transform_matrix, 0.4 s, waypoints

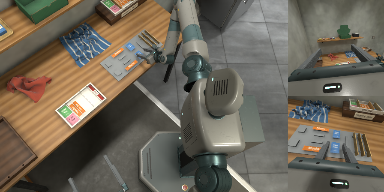R 278 -637 66, 53 -58 -62, -73 -68 0, 55. L 525 196 589, 51 -86 -7, -85 -52 11, 128. Base. Camera 409 315 1496, -9 -40 -91, -100 4 8
right matrix: 0.418 -0.734 0.535 0.278 -0.456 -0.679 -0.576 -0.637 0.786 -0.003 -0.619 0.066; gripper: 0.055
left matrix: 0.135 -0.848 0.513 0.525 -0.002 -0.518 -0.855 0.196 0.991 0.114 -0.071 0.589; gripper: 0.128
base: 0.000 0.000 0.000

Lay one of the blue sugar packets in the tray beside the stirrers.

right matrix: 0.427 -0.728 0.536 0.286 -0.448 -0.685 -0.575 -0.647 0.786 0.006 -0.619 0.035
left matrix: 0.134 -0.848 0.513 0.526 -0.002 -0.518 -0.855 0.196 0.991 0.114 -0.071 0.589
